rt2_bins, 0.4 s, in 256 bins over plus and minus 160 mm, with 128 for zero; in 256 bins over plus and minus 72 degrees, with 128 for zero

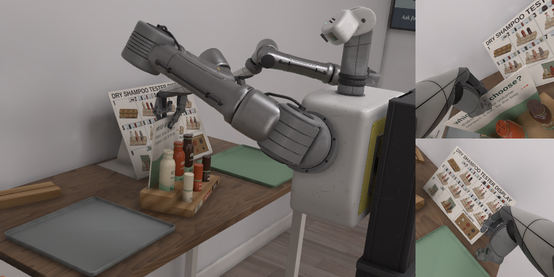R 648 -454 1051, 0 1 -100, 97 26 0, 38, tips 14 23 134, 25 77 135, 7 78 135, -11 43 71. L 616 -38 1059, 7 12 -99, -94 -31 -10, 0, tips 17 -41 134, 26 -56 135, 6 -57 135, -11 -47 61. Base. Camera -375 1241 1497, 53 -80 -28, -82 -57 7

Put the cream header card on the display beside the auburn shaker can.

0 128 128 128 128 128 128 161 128 128 128 128 128 128 128 128 128 128 128 128 126 135 121 124 126 128 255 128 128 128 128 128 128 128 128 128 128 128 128 128 128 128
